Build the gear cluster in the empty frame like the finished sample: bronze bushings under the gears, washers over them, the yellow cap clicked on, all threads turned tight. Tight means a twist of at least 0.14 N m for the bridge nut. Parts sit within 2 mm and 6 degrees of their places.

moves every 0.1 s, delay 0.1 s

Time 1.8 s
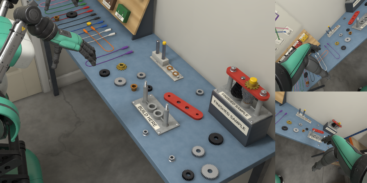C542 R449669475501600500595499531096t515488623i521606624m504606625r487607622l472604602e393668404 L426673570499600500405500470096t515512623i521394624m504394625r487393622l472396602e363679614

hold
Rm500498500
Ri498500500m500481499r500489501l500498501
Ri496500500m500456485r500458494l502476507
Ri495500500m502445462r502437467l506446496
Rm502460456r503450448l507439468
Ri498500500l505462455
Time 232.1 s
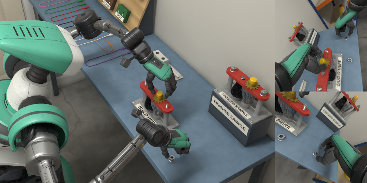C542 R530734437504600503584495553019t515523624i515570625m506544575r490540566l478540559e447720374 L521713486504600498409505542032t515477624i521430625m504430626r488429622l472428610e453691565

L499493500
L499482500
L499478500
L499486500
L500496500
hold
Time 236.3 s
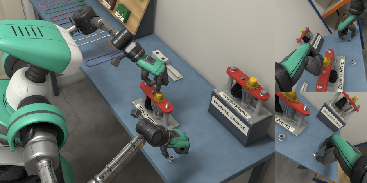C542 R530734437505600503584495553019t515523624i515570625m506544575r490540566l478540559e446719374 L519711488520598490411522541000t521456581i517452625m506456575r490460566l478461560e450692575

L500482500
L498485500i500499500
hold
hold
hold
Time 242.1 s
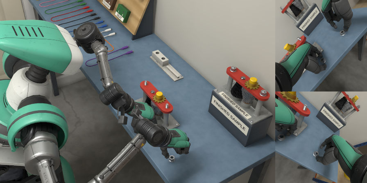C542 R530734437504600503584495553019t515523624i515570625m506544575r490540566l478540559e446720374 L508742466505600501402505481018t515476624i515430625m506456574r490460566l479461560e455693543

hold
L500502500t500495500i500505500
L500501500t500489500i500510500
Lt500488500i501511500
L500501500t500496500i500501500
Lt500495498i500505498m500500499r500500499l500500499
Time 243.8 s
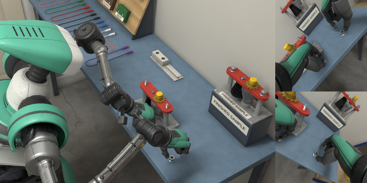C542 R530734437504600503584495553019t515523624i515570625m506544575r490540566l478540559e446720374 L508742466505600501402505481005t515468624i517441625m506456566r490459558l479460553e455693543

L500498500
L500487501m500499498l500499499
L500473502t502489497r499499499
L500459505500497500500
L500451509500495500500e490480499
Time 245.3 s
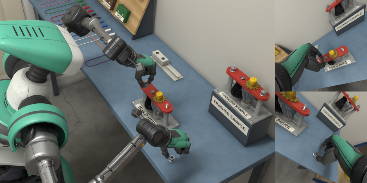C542 R530734437504600503584495553019t515523624i515570625m506544575r490540566l478540559e446720374 L508704492504600503423505437005t516468624i516441625m506455562r490458556l478458551e445675547

L501503529500484501500
L501505524500486500500
L500508517501491500500
L500508511501494500500
L500505505
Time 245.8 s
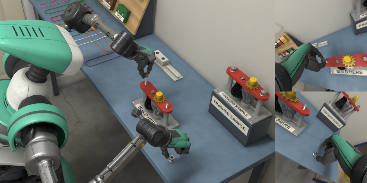C542 R530734437504600503584495553019t515523624i515570625m506544575r490540566l478540559e446719374 L509705505504600504441505419005t516468624i516441625m506455562r490458556l478458551e445675552

hold
hold
hold
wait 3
L500508501
L500515501499500500500
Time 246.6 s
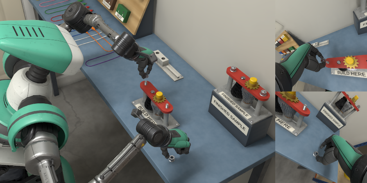C542 R530734437504600503584495553019t515523624i515570625m506544575r490540566l478540559e446719374 L509707507503600505443506418005t516468624i516441625m506455562r490458556l478458551e445676553

L500517501
L500513500
L500510500
L499509500500503500500
L500506500500521500500e496500522
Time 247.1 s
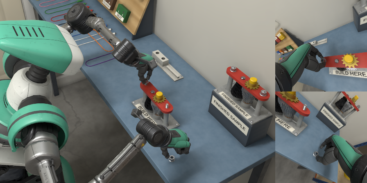C542 R530734437504600503584495553019t515523624i515570625m506544575r490540566l478540559e446719374 L509714507503600504443505418005t516468624i516441625m506455562r490458556l478458551e447678555

L500502500500542500500e491501542
L499498501500554500500
L499498501500553499500
L500498500500534499500
L500498500500514499500
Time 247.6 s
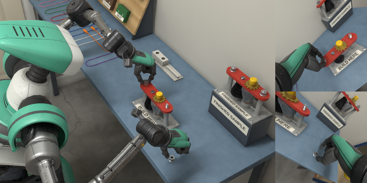C542 R530734437504600503584495553019t515523624i515570625m506544575r490540566l478540559e446720374 L509716507505600501403505477005t517468624i516440625m506455562r490458556l478458551e444682574

hold
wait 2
Lt499495499i500505499
Lt500499500i500499500
Lt500501500
Lt500501500i500498500
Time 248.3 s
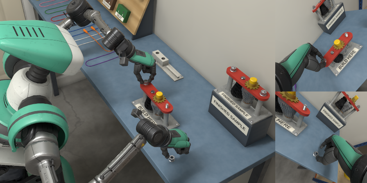C542 R530734437504600503584495553019t515523624i515570625m506544575r490540566l478540559e446720374 L509715507505600501402505482006t517469625i516440625m506455562r490458556l478458551e444683577

Lt500502500i500498500
Lt500502500i500497500
Lt499508500i499491500m500501504r500500503l500500502
Lt499510500i499489500r500501504l500501503
Lt499508500m500500507r501503504l501503504
Lm500500506r500501505l501502505
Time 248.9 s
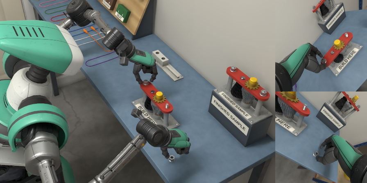C542 R530734437504600503584495553019t515523624i515570625m506544575r490540566l478540559e446720374 L509715507505600501402505482018t516477625i515430625m506456565r490458558l478459553e444683577

Lm500500506r500500504l500500503
Lm500501504r500500504l500500503
L499499500499500502500m500500503r500500502
L498498500499500504500r500500502
L496498499499500505500l501500501
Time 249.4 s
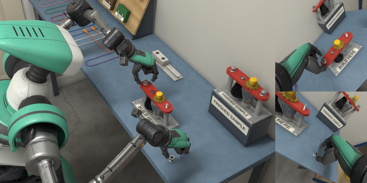C542 R530734437504600503584495553019t515523624i515570625m506544575r490540566l478540559e446720374 L509715507505600501402505482024t516481625i515426625m506457573r490460564l478461558e444683577

L492500498e498496499
L488501498
L485502497
L487502495
L491501491
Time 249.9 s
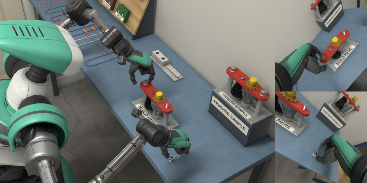C542 R530734437504600503584495553019t515523624i515570625m506544575r490540566l478540559e446719374 L505715506500600500402500482027t516481625i515422626m506456574r490460566l479461559e443682577

L493501489i501509500
L494501488i501512500
L494500492i501515499
L495499498500499500500i501515499
L497499504t499500500i500509499
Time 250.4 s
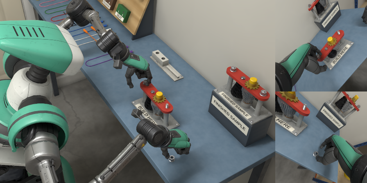C542 R531735436504600503585495553019t515523624i515570625m506544575r490540566l478540559e446719374 L502716502500600500402500482025t516481625i515425626m506456574r490460566l479461559e444682575

L499500507i500498500
L501500510i499494500
L502500513500499500500i499493501
L503499516i498490501
L505500516i497487502
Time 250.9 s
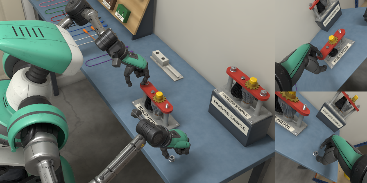C542 R530734436505600503585494553019t515523624i515570625m506544575r490540566l478540559e446719374 L501716504500600500402500482020t515481625i517435624m506456574r490460566l479461559e443682578

L507501513500498501500i497484502
L507502508i497481502
L506501502i498481501
L503500496i499494500
L500499493i501505500
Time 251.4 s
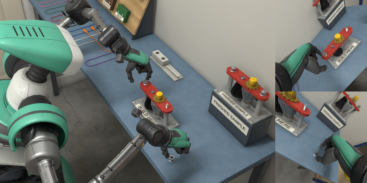C542 R531735437504600503584495553019t515523624i515570625m506544575r490540566l478540559e447720374 L503716509500600499402500479028t515481625i514419626m506456574r490460566l479461559e442683580

L498499490i501508500
L498500488500499500500
L497500485i502507500e502494488
L496500485i503510500
L494499487i503513499
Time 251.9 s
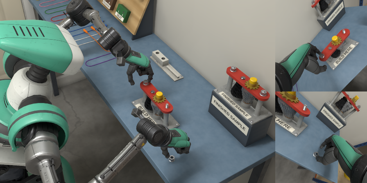C542 R531734437504600503584495553019t515523624i515570625m506544575r490540566l478540559e447720374 L503716506500600500402500478029t515481625i513417626m506456574r490460566l479461559e443682576

L494499492500500500500i502516499
L495499498i501514498
L497500503500499500500i500504499
L499500507i499496501
L500500510i499494501
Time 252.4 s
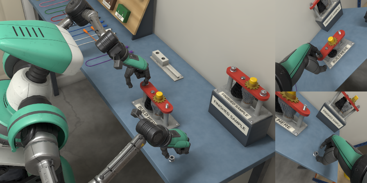C542 R530734437505600503584494553019t515523624i515570625m506544575r490540566l478540559e446720374 L501716502500600500402500478022t515481625i516432624m506456574r490460566l479461559e443681574

L501500513i499494501
L503500516500498500500i498492501
L504500517i497489501
L506501514i496484502
L507502509i496481502
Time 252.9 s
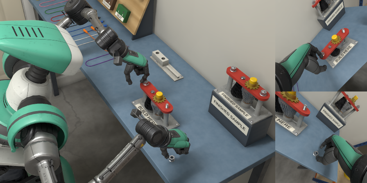C542 R530734436505600503584494553019t515523624i515570625m506544575r490540566l478540559e446720374 L501715507500600500403500477019t515481625i517437624m506456574r490460566l479461559e442682578

L506501502i497482502
L502500496i500496500
L500499492i501505500
L499499490500499500500i502507500
L499500488i501506500
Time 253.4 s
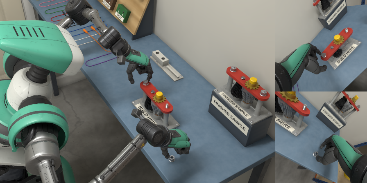C542 R530734437504600503584495553019t515523624i515570625m506544575r490540566l478540559e447720374 L503716508500600500403500476028t515481625i514420626m506456574r490460566l479461559e443683578

L497500486i502507499
L496500485500500500500i503510499
L495499487i503514499
L494499492500500500500i502516499
L495499498i501514499
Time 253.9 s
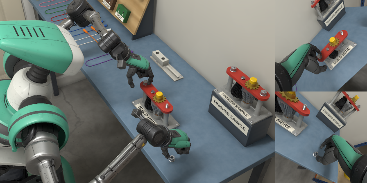C542 R531735437504600503584495553019t515523624i515570625m506544575r490540566l478540559e447720374 L503716502500600500403500475028t515481625i515420626m506456574r490460566l479461559e445682573

L497500504i500502500e497497503
L499500507500499500500i499496501
L499499510i499494501
L500500513i498494501
L502500516i497492500
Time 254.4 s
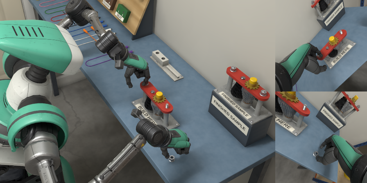C542 R530734436504600503585495553019t515523624i515570625m506544575r490540566l478540559e446719374 L501716503500600500403500475022t515481625i517432625m506456574r490460566l479461559e443681574

L504500517500498500500i497489501
L505501514i497485501
L507501509i497482502
Li497483501
L503500496i500495500
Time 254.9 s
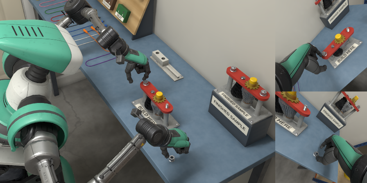C542 R530734437504600503584495553019t515523624i515570625m506544575r490540566l478540559e446719374 L502716509500600500404500473025t515481625i514425625m506456574r490460566l479461559e442682579

L500499492500499500500i501504500
L499499490i502507500
L499500488i501506500
L498500485i502508500
L496500485500500500500i502510500
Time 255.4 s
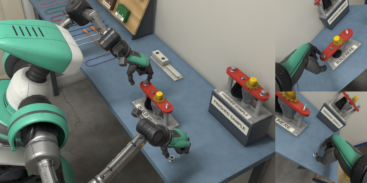C542 R531734437504600503584495553019t515523624i515570625m506544575r490540566l478540559e446719374 L503716506500600500404500472029t515481625i513418626m506456574r490460566l479461559e443682575

L495500487i503513500
L494500492i502516499
L495499497500500500500i501515498
L497499503i500505499
L498500507500499500500i499496500
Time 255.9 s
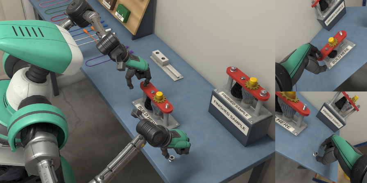C542 R530734436504600503584495553019t515523624i515570625m506544575r490540566l478540559e446719374 L502716501500600500404500472022t515481625i516431625m506456574r490460566l479461559e445681572

L499500510i499494501e495499508
L500500513i499493501e494499510
L502500516500499500500i498492501
L503500516i497488502
L505501513i497485502
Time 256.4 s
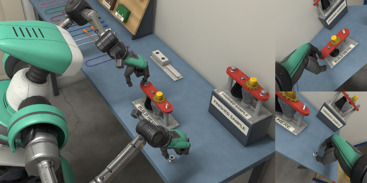C542 R530734436505600503585494553019t515523624i515570625m506544575r490540566l478540559e446720374 L501716505500600500404500472020t515481625i517436624m506456574r490460566l479461559e443681575

L506501509500498500500i497482502
L506500503i498482501
L503500497i499493500
L501499492i501504500
L500499489i501508500
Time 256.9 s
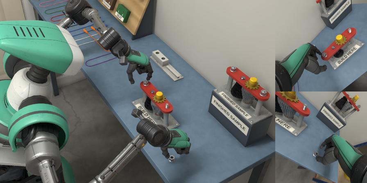C542 R531735437504600503584495553019t515523624i515570625m506544575r490540566l478540559e447720374 L503716508500600500405500470029t515481625i514418626m506456574r490460566l479461559e442682577

L500500490
L499500493500500500500i502507500
Li503509499
Li503511499
Li503513499
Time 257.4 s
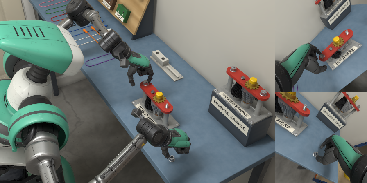C542 R531734437504600503584495553019t515523624i515570625m506544575r490540566l478540559e447720374 L504716506500600500405500469029t515481625i514418626m506456574r490460566l479461559e444681574

Li502514499
Li502515498
Li502516498
Li503517498
L496499494i503518498
L495499489i503519497
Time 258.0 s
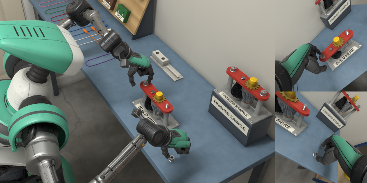C542 R531735437504600503584495553019t515523624i515570625m506544575r490540566l478540559e447720374 L504716506500600500405500469028t515481625i514420626m506456574r490460566l479461559e444681574

L494499486i503520497
L493499487500500500500i502522497
L493499493i501520496
L496499499i499500500
L498500504i498488503
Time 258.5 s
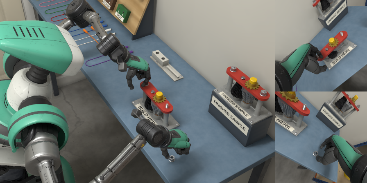C542 R530734436505600503585494553019t515523624i515570625m506544575r490540566l478540559e446720374 L502716501500600500405500469018t515481625i517440623m506456574r490460566l479461559e445681571

L499500507i498487503
L499499510500499500500i499491501
L500499513i498493501
L501499516i498491501e495499510
L503499517i497488501e495499510
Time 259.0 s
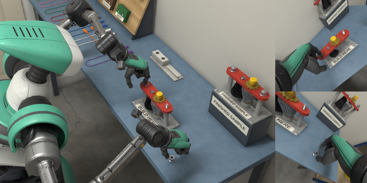C542 R530734436504600503585494553019t515523624i515570625m506544575r490540566l478540559e446720374 L501716503500600500405500469020t515481625i517434624m506456574r490460566l479461559e444681574

L504501513i497484502
L506501509500498500500i496481502
L505501502i498484501
L503500496i500498500
L501499492i501505500
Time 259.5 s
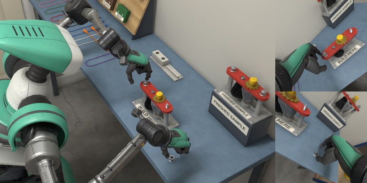C542 R531735437504600503584495553019t515523624i515570625m506544575r490540566l478540559e446719374 L503716509500600500406500467028t515481625i513419626m506456574r490460566l479461559e442681577

L500499489i501507500
L500499488500499500500i501506500
L499500485i502507500
L497500485i503510499
L495499486i503513499
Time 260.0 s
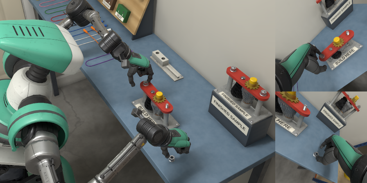C542 R531734437504600503584495553019t515523624i515570625m506544575r490540566l478540559e446719374 L504716504500600500406500465029t515481625i513417626m506456574r490460566l479461559e444681572

L495499492500500500500i503516499
L495499498i501514498
L497499504i500503500
L498500507i499496501
L499500510500499500500i499494501
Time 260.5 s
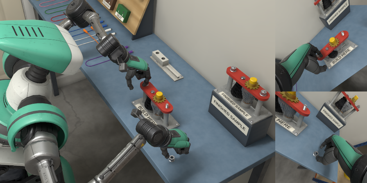C542 R530734437505600503584495553019t515523624i515570625m506544575r490540566l478540559e446719374 L502716501500600500406500465022t515481625i516432624m506456574r490460566l479461559e445680570

L500500513i498494501
L501500516i497492501e494499511
L502499517i497488501
L503500514i497484501
L505500511500498500500i496481502
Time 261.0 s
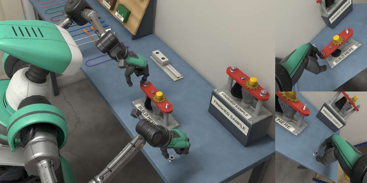C542 R530734437505600503584494553019t515523624i515570625m506544575r490540566l478540559e446720374 L501716506500600500406500465019t515481625i517437624m506456574r490460566l479461559e443680575

L504500506i498484501
Li500498500
Li501506500
Li501507500
Li501505500
